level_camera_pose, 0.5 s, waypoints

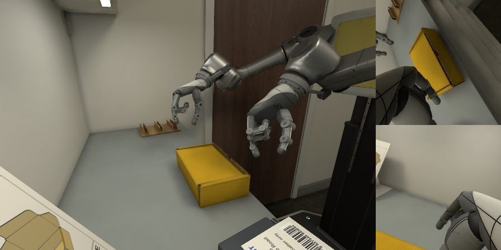R -12 181 582, -6 91 -40, -95 -18 -26, 26, tips 14 22 134, 17 80 136, 6 48 80, -11 43 71. L 177 197 388, -22 69 -69, 66 -41 -62, 27, tips 14 -19 134, 16 -79 135, 7 -47 80, -11 -43 71. Base. Camera 343, -1 32 95, 100 2 0
R497545396494591460405482474026t500500500i500500500m500500500r500500500 L544549347478569431566459438027t500500500i500500500m500500500r500500500 B500500500

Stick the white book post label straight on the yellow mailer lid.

R497547392505599490431496428029t500497500i500503500 L551552336457545422531426440020t501494500i500505500m500500501
